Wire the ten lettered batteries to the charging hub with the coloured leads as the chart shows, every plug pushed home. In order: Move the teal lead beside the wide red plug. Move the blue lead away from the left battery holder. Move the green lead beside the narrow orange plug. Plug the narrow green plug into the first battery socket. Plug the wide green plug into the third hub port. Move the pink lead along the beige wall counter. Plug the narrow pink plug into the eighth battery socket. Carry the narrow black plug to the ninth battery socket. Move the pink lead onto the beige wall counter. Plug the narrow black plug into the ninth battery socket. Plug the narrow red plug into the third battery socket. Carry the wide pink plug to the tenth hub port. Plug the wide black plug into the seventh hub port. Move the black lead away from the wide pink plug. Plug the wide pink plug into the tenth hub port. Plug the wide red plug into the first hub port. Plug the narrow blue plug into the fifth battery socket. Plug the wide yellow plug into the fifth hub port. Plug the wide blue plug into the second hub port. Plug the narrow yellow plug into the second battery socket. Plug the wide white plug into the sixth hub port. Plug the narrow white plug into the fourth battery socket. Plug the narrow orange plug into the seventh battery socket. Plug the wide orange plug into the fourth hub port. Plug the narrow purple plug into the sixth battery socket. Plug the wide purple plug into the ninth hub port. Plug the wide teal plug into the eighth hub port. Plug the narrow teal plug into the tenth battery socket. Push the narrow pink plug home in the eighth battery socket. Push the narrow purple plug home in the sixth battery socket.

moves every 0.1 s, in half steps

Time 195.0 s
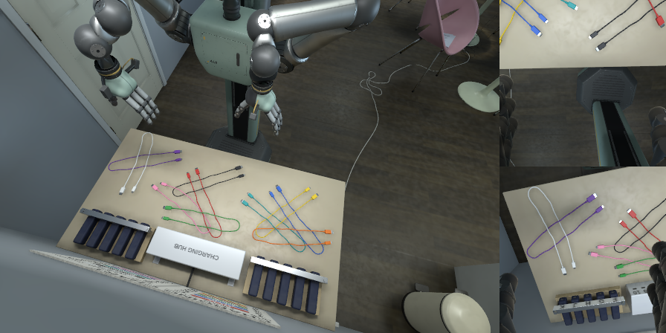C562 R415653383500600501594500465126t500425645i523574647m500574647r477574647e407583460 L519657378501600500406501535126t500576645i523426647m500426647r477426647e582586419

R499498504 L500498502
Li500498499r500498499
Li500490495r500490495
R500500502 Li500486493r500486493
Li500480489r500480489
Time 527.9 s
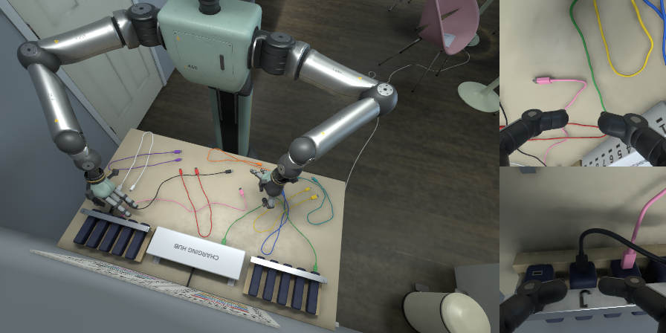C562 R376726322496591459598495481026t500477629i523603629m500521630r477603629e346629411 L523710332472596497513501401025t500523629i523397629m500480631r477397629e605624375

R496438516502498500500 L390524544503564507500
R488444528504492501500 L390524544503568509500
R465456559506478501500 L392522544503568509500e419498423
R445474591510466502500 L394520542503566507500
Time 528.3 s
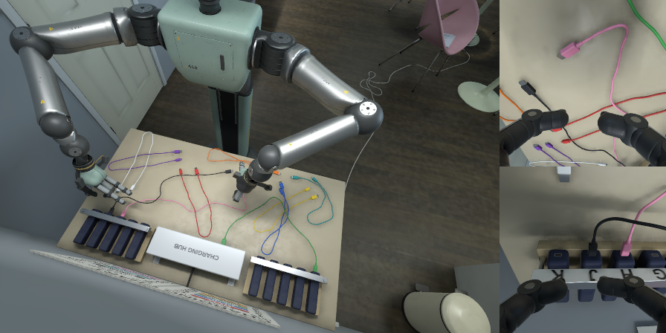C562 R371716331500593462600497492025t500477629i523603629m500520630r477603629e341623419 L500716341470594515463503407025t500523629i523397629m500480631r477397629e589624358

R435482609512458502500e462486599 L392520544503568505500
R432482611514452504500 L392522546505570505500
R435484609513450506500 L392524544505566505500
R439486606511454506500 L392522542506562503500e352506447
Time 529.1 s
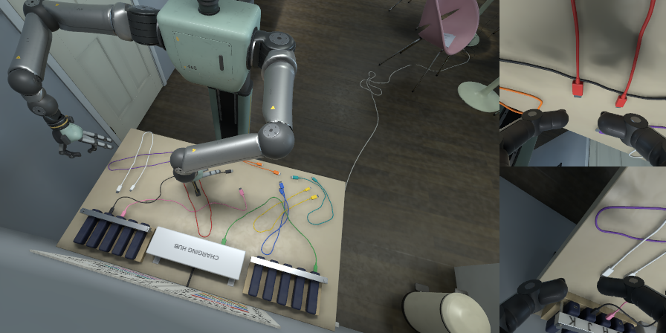C562 R346710372511597477590500543025t500477629i523603629m500520630r477603629e333624460 L453726361495591542404507474025t500523629i523397629m500480631r477397629e528627338

R488496526 L404526542502528502500
L418524536500514502500
L446528524500506502500
L474528514
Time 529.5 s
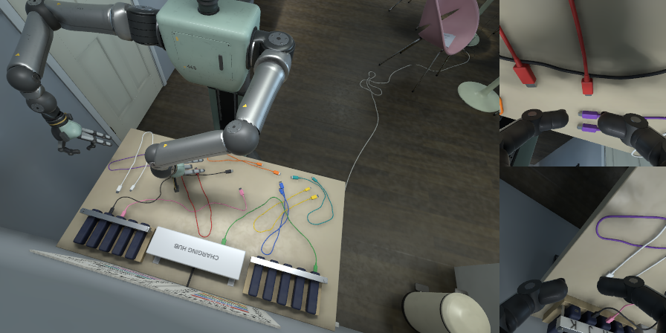C562 R345710374510597478590500543025t500477629i523603629m500520630r477603629e333625462 L437733367499590543401506485025t500523629i523397629m500480631r477397629e505632343

L491518507
hold
hold
hold
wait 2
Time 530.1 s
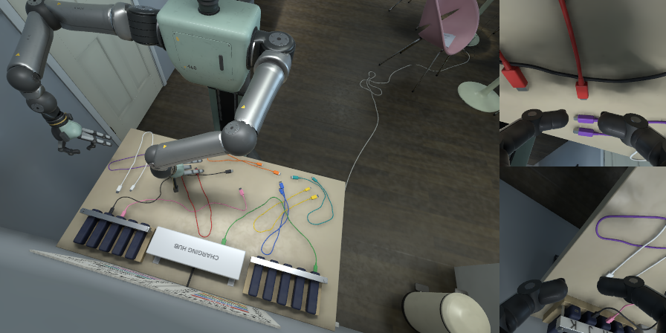C562 R345710374510597478590500543025t500477629i523603629m500520630r477603629e333625462 L436734368499590543401506485025t500523629i523397629m500480631r477397629e504633344

R504496501 L504498501
hold
L504498501
hold
hold
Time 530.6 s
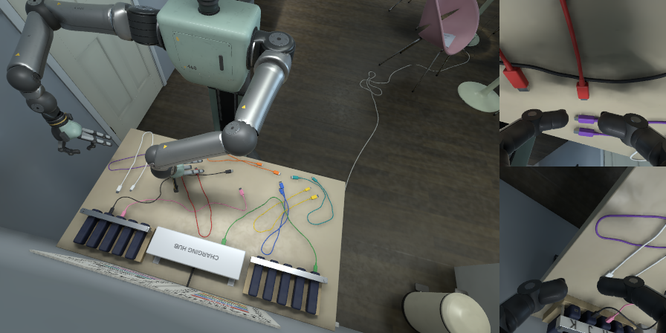C562 R345709374510597478590500543025t500477629i523603629m500520630r477603629e333625462 L436734368499590543401506484025t500523629i523397629m500480631r477397629e504633343

L506512503500498498500
L510526504
L510532504500498500500
L506532503
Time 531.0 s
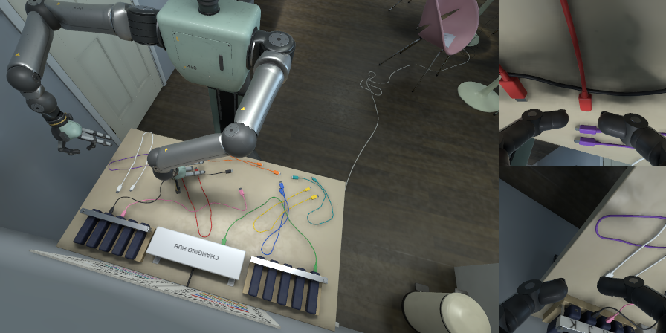C562 R345710374510597478590500543025t500477629i523603629m500520630r477603629e333625462 L437739368499590543402507483025t500523629i523397629m500480631r477397629e504636344

L504524503
L502514500
hold
hold
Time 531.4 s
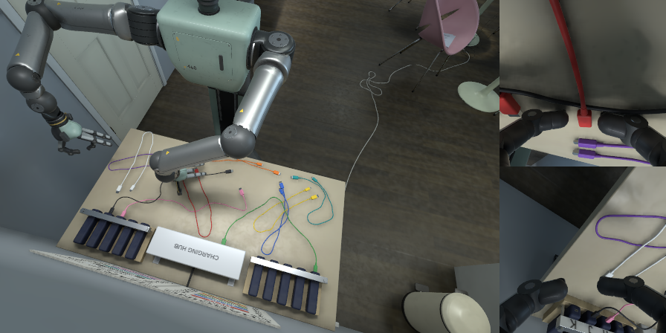C562 R345709374510597478590500543025t500477629i523603629m500520630r477603629e333625462 L437743368499590543402507483025t500523629i523396628m500480631r477397629e503639344

Li500501501
hold
L504500503t500497500m500502500
Lt500495500m500505500
Lt500495500m500505500
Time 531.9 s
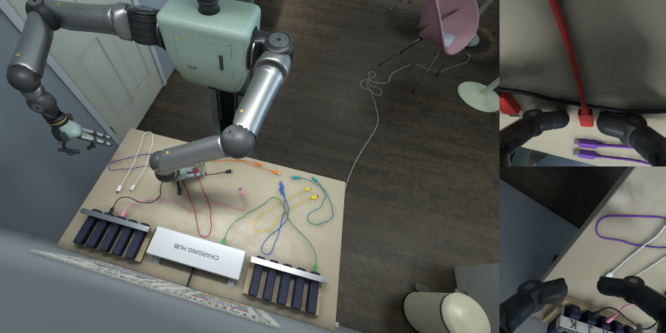C562 R345710374510597478590500543025t500477629i523603629m500520630r477603629e333625462 L438743368499590543402507483022t500521629i523396628m500481631r477397629e503639344

Lt500496500m500505500
Lt500497500m500505500
Lt500497500m500505500
Lt500497500m500505500
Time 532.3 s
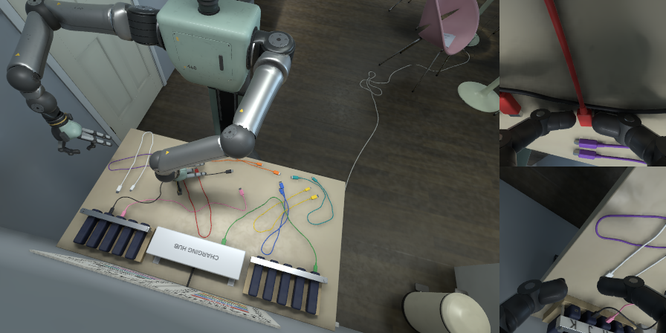C562 R345710374510597478590500543025t500477629i523603629m500520630r477603629e333625462 L438743368500590543402507483012t500517629i523396628m500487631r477397629e503639344

Lt500496500m500505500
Lt500497498m500506496r500501501
Lt500490494i500504503m500517489r500505504
Lt500483489i500507506m500526480r500506505
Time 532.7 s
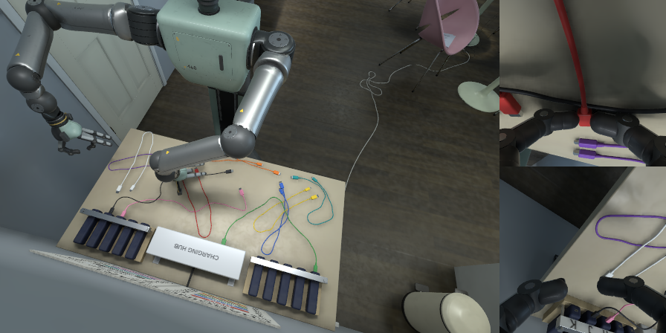C562 R345710374510597478590500543025t500477629i523603629m500520630r477603629e333625462 L438743368499590543402507483008t500515629i523397628m500490630r477398630e503639344

Lt500482488m500527479r500506505
Lr500506505
Lt500482487m500527479r500506505
Lr500507505
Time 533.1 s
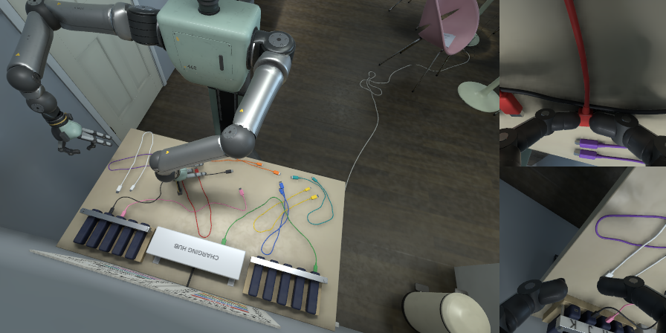C562 R345709374510597478590500543025t500477629i523603629m500520630r477603629e333625462 L438743368500590543402508483007t500515629i523398629m500490630r477406636e503639344

Lr500507504
Lt500481487i500506505m500528478r500507504
Lr500507504
Lr500507504
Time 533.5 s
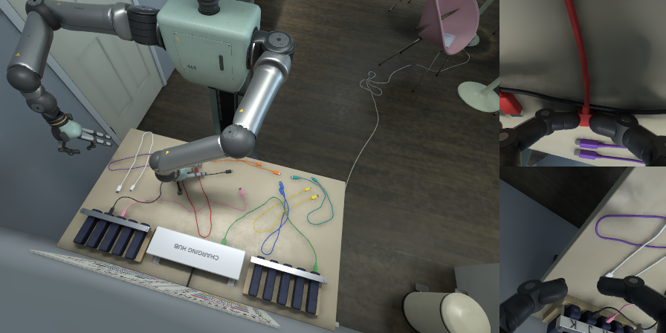C562 R345709374510597478590500543025t500477629i523603629m500520630r477603629e333625462 L438743368500590543402508483007t500515629i523398630m500490631r477414641e503639344

Lr500507504
hold
hold
hold
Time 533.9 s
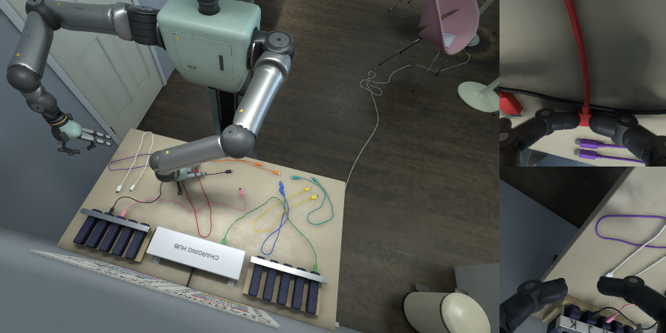C562 R345709374510597478590500543025t500477629i523603629m500520630r477603629e333625462 L438743368500590543402508483007t500515629i523398630m500490631r477421645e503639344

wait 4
L499498504
L499496504
hold
L502496502i500506505r500501500
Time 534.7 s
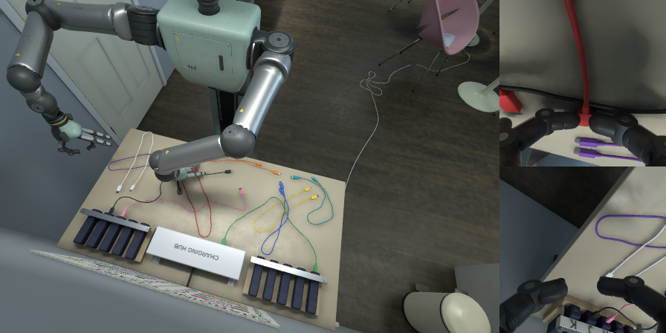C562 R345710374510597478590500543025t500477629i523603629m500520630r477603629e333625462 L438742368500590543402508483007t500515629i523399631m500490631r477421645e503638344

hold
L502498500
Li500506505r500501500
hold
L502498502
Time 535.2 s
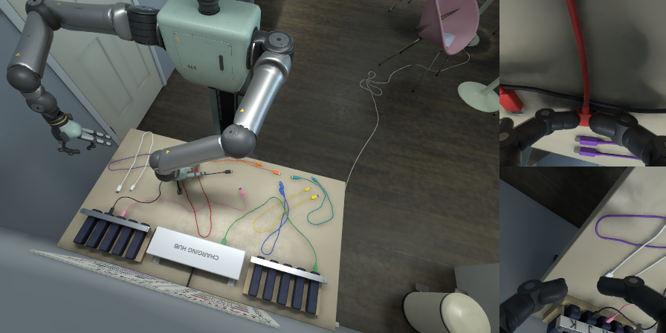C562 R345709374510597478590500543025t500477629i523603629m500520630r477603629e333625462 L438742368499590543402507483007t500515629i523401632m500490631r477422645e503638344

Li500508506
hold
Li500508506
hold
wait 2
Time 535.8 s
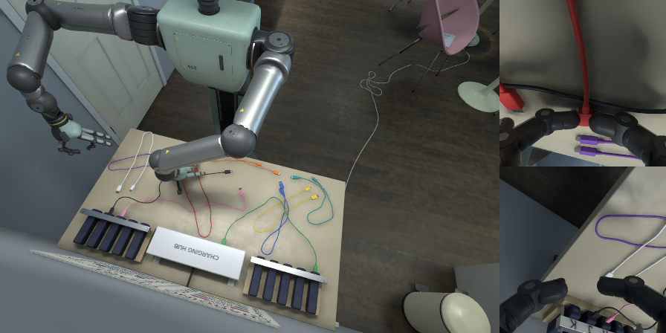C562 R345709374510597478590500543025t500477629i523603629m500520630r477603629e333625462 L438741368500590543402508483007t500515629i523403634m500490631r477423645e503638344

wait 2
Li500494494r500487493
Lr500483490
Lr500483490
Lr500485489
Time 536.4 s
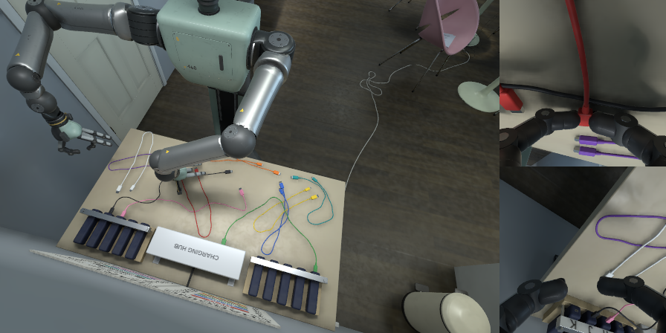C562 R345710374510597478590500543025t500477629i523603629m500520630r477603629e333625462 L438742368499590543402507483007t500515629i523398629m500490631r477409637e503638344

Lr500489492
Lr500492493
hold
Lr500498498
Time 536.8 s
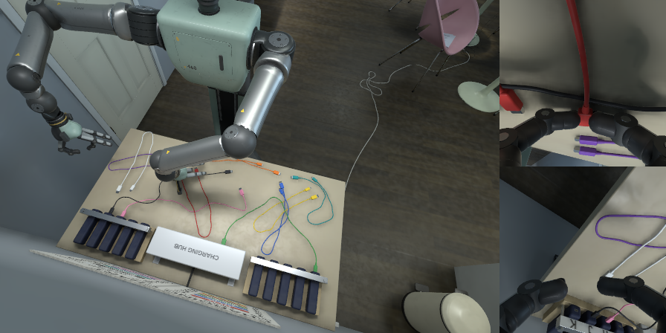C562 R345709374510597478590500543025t500477629i523603629m500520630r477603629e333625462 L438742368499590543402507483007t500515629i523397628m500490631r477398629e503638344

hold
hold
L502484500
L502468500
